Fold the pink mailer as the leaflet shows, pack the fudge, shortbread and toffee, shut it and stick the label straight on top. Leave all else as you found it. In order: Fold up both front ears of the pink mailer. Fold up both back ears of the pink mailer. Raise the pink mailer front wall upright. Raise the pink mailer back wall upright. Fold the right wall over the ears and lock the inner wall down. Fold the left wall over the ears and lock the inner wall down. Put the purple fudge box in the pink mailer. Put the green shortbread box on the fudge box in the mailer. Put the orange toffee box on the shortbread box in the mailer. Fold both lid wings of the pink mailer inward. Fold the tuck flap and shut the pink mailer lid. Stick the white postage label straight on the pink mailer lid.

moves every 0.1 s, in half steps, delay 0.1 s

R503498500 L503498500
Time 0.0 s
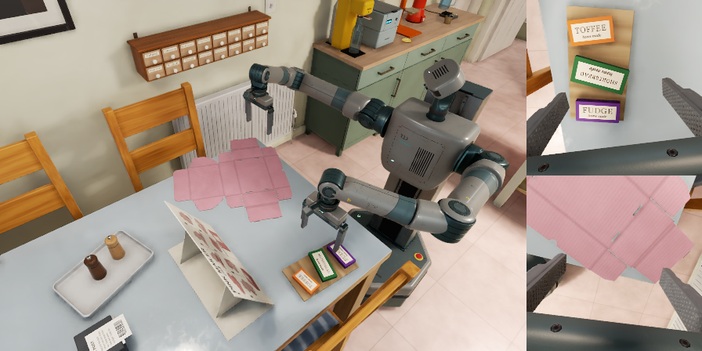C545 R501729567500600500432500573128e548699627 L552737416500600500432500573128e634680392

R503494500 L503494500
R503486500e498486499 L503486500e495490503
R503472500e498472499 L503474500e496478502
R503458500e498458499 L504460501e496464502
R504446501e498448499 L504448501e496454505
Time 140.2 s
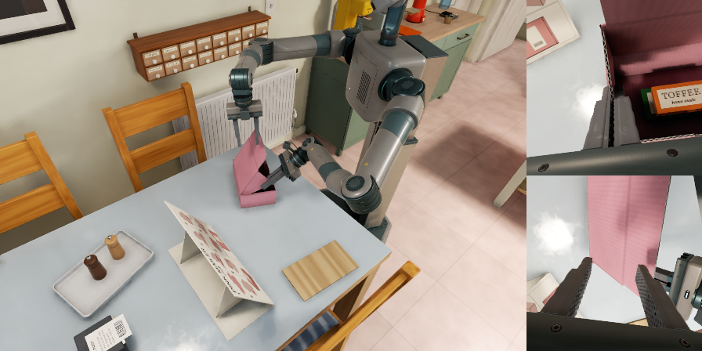C545 R490709506510599492599491513060e504652594 L504750489428568486481500598002e579684421

R498528503
hold
hold
hold
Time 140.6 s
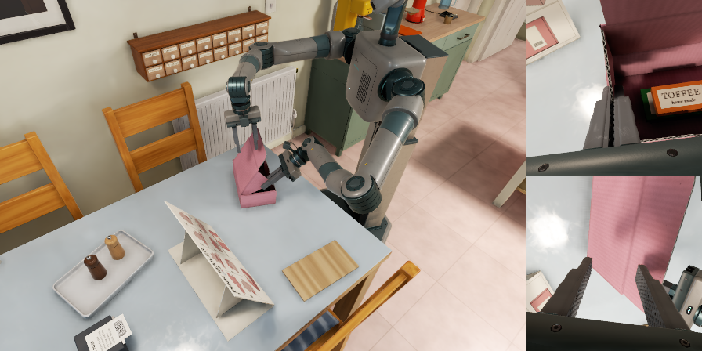C545 R489713506510599493598491519060e504654593 L504750489428568486481500598002e579684421

R512504504500500500500
R522510507500498500500
R530516511
R531520509
R528524510
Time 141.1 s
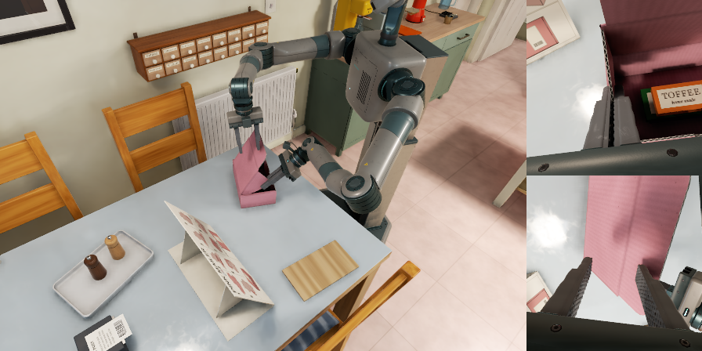C545 R492715507510599493598491520060e504655595 L504750489428568486481500598002e579684421

R527528508
R523532506
R521536506
R513540506
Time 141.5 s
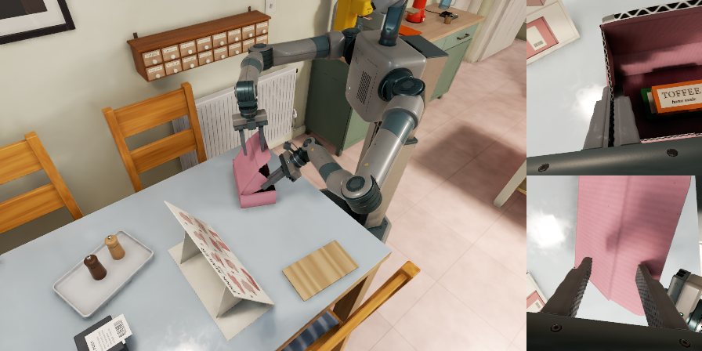C545 R497719508511599493598491519060e503658596 L504750489427567486481500598003e579684421

R509542505
R502542504500500497500
R496542502
R492542501
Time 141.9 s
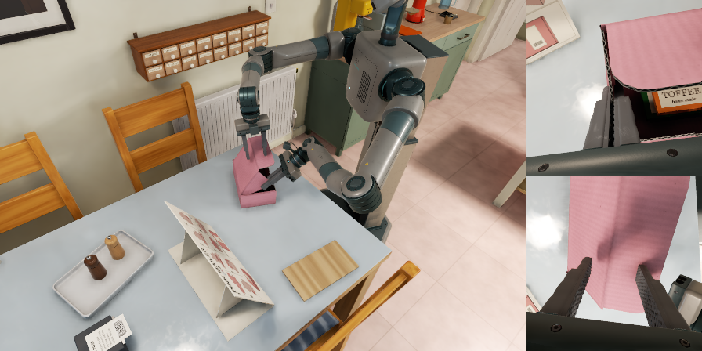C545 R498725508512599493597489520061e504662596 L504750489428568486481500598002e579684421

R487540500500500503489 L500500503500500500500
R483538499499500507500
R481532498498500509480
R487522500498500509500
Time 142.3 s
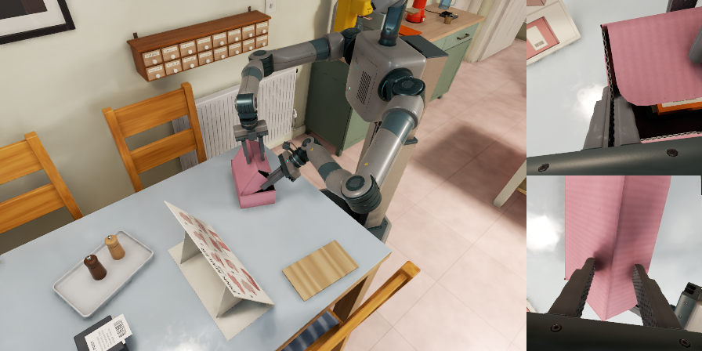C545 R496731508512599494598490520043e504665596 L504750489428568485481501598003e578684421

R499514502498500506500
hold
hold
hold
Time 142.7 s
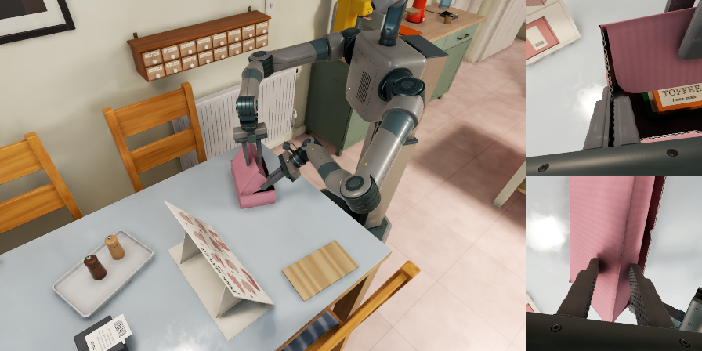C545 R495733508509599493598493520041e504666596 L504750489428567485481501598002e579684421

R503504502 L502496504503502500512
hold
hold
L502498501501500498500
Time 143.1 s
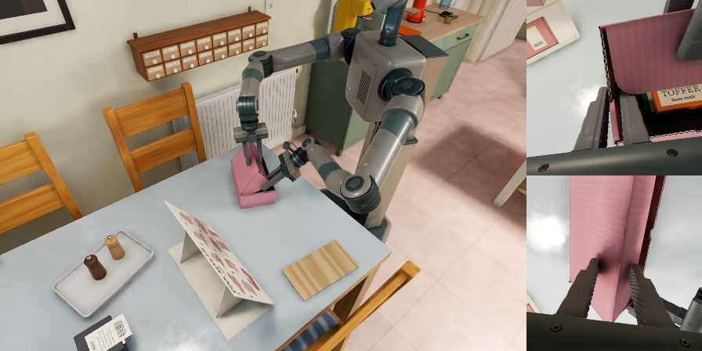C545 R496733508509599493598493520042e504666596 L504750489427567486481500598014e579684421

hold
hold
L506498502
L528498507e506502499
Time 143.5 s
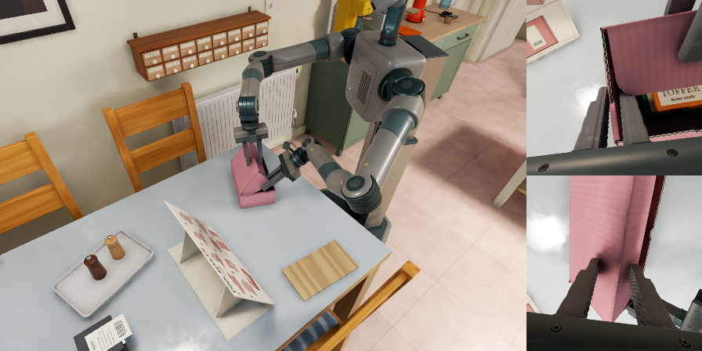C545 R496733508509599493598493520042e504666597 L504750489428568486481500598014e579684421

L551500507501500498500e515502494
L552502493507502488500
L538506474517502475500
L512508466523502468500
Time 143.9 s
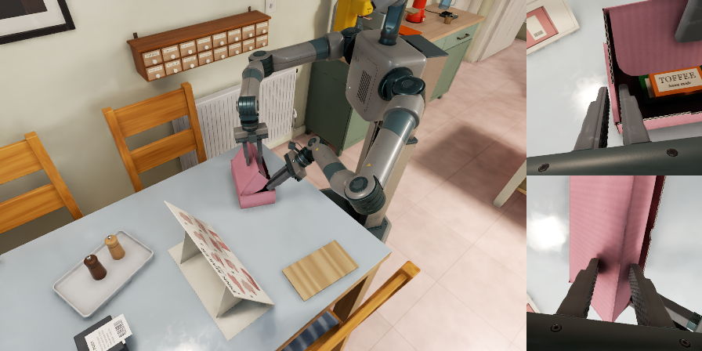C545 R496733508509599493598493520042e504665597 L511751488432572489482497598014e584681418

L491510473527502463500
L477510484527502463500
L470510489529502464500
L468510492527502466500e487456497
